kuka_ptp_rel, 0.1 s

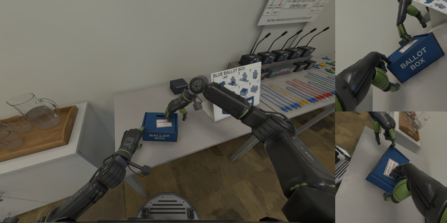R joints 68 27 -65 88 86 -79 -34, 483 -48 114, 0 -13 -99, 3 99 -13, 59, tips 15 10 124, 21 83 125, 4 84 125, -12 84 122, -27 86 109. L joints -6 36 -36 139 -25 -56 50, 399 128 78, 57 -9 -81, -80 15 -58, 47, tips 15 -4 125, 15 -90 125, 6 -43 74, -10 -40 66, -22 -39 60. Torso joints 361. Base. Head 0 46. Camera 102 1 571, 69 0 -72, 0 -100 0

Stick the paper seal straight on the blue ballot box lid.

R: GRIP(58.3)
L: PTP_REL {A1 -0.33, A2 0.00, A3 0.03, A4 -0.30, A5 -0.36, A6 0.47, A7 0.25}
L: GRIP(46.5)
